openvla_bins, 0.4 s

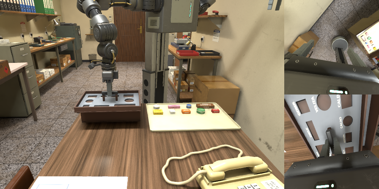R -160 -7 907, -1 93 37, -5 -37 93, 14. L 817 -538 1135, 0 93 37, -80 22 -56, 110. Base. Camera 489, 0 -93 -37

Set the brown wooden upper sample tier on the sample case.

126 113 165 128 128 128 1 128 128 128 128 128 128 255 128 128 128
